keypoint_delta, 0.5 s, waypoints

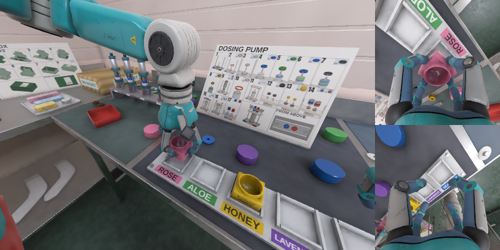R 264 165 56, 0 100 0, -51 0 -86, 60, tips 0 -36 123, 36 0 123, 0 37 123, -36 0 123. L -21 225 235, 0 100 1, -52 1 -85, 48, tips 0 30 123, 31 0 123, 0 -31 123, -30 0 123. Base. Head 31 34. Camera 285, 0 57 82, 100 0 0

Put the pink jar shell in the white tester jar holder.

R500500500503500504498500496t500500500i500500500m500501500r500500500 L497505496509500511493500487t500489497i483500494m500518494r517500494 E499500
